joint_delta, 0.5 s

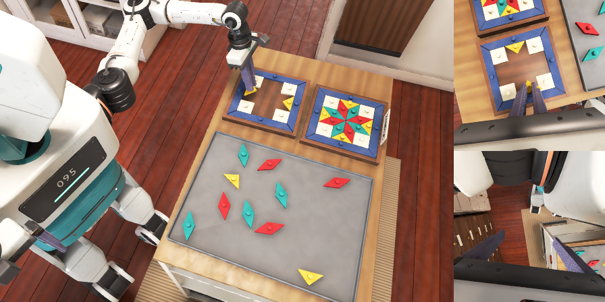R joints 123 51 -70 135 -41 104 -85, 212 -181 227, 0 0 -100, 0 100 0, 128. L joints 95 123 -83 109 -87 87 -5, 244 610 76, 26 3 -97, 15 -99 1, 14. Torso joints 312. Base. Camera 599 -67 936, -28 42 -86, 83 56 1

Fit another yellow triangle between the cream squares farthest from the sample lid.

R499501499503498498500500 L501524456499488461473495 T501
